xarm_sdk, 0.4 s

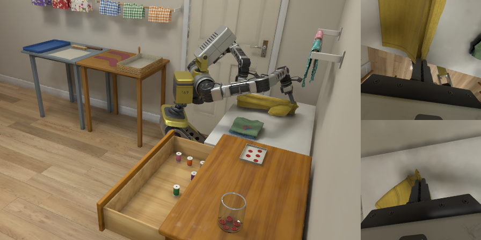R 622 -160 882, 41 -22 -88, -47 -89 0, 3. L 325 -1 877, 0 0 -100, -47 -88 0, 3. Base. Camera -374 -1822 1644, 14 87 -46, 99 -14 5
right.set_servo_cartesian([621.8, -159.6, 881.9, 180.0, -27.8, -27.7])
right.set_gripper_position(26)
left.set_servo_cartesian([325.2, -1.4, 877.3, -179.9, 0.1, -27.9])
left.set_gripper_position(24)
base.move(0.0, 0.0, 0.0)

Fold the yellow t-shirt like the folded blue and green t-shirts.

right.set_servo_cartesian([610.0, -183.5, 852.8, 179.9, -27.7, -27.7])
right.set_gripper_position(0)
left.set_servo_cartesian([312.8, -25.0, 849.4, -179.9, 0.0, -27.9])
left.set_gripper_position(0)
base.move(-0.2, 0.0, 0.0)
